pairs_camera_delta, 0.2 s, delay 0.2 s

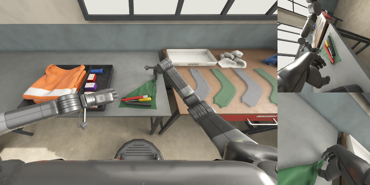R 135 -124 746, 0 58 82, 0 -82 58, 35, tips 15 22 124, 21 72 125, 4 71 125, -12 72 122, -28 73 109. L -167 37 561, 0 -1 100, -98 21 0, 35, tips 15 -22 124, 21 -72 125, 4 -72 125, -12 -72 122, -28 -74 109. Base. Head 0 52. Camera 561, 0 -58 -82

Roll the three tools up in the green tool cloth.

R: position x=+2 y=-22 z=-13 rotation rx=+0.1 ry=-0.9 rz=-0.3 grip=-1 thumb thumb_x=+0 thumb_y=+0 thumb_z=+0 index index_x=+0 index_y=+0 index_z=+0 middle middle_x=+0 middle_y=+0 middle_z=+0 ring ring_x=+0 ring_y=+0 ring_z=+0 little little_x=-1 little_y=+0 little_z=+1 | L: position x=+0 y=+0 z=+0 grip=-1 thumb thumb_x=+0 thumb_y=+0 thumb_z=+0 index index_x=+0 index_y=+0 index_z=+0 middle middle_x=+0 middle_y=+0 middle_z=+0 ring ring_x=+0 ring_y=+0 ring_z=+0 little little_x=+0 little_y=+0 little_z=+0 | base forward=+0 left=+0 turn_left=+0.0
